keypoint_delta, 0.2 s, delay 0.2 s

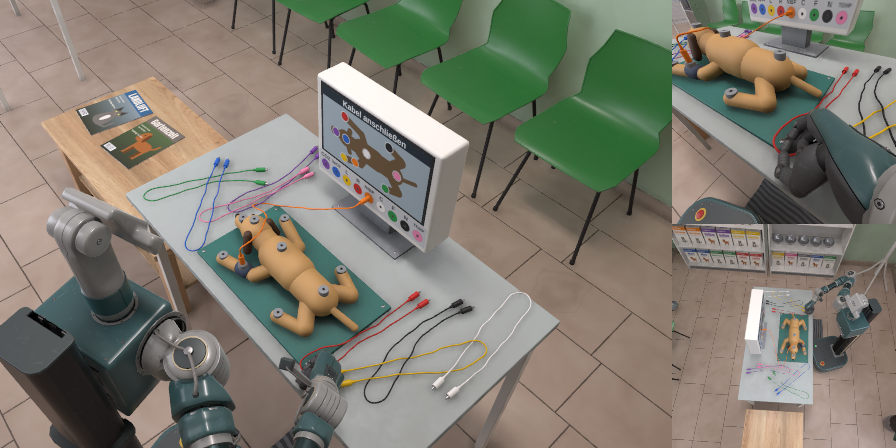R -66 1193 639, -48 82 31, 55 1 83, 0, tips 17 39 107, 19 51 108, 6 45 62, -10 43 56, -22 42 51. Base. Camera 1209, 0 74 67, 100 0 0

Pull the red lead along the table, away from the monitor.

R500503500497500496502500504t500491500i498512499m500498508r500499505l501498505 B500500500
